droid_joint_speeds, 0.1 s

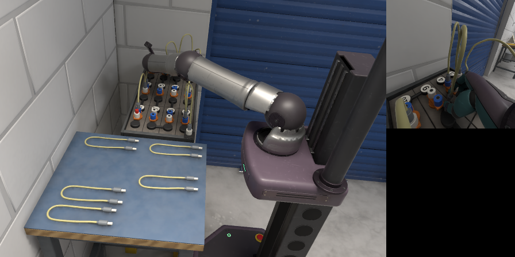R joints 36 88 -39 34 -26 54 142, 452 -664 34, 14 -61 -78, -87 -45 20, 11, tips 15 29 124, 15 65 125, 7 44 74, -10 40 66, -22 39 60. Torso joints 717. Base. Camera 332 763 792, -2 -79 -61, -100 -5 9

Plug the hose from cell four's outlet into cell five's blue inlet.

[0.01, 0.08, -0.03, -0.16, 0.02, 0.20, 0.08, 0.95, 0.000, 0.000, 0.000, 0.000, 0.000, 0.000, 0.000, 0.000, 0.000, 0.000, 0.000, 0.000, 0.000, 0.000, 0.000, 0.000, 0.000, 0.000, 0.00]
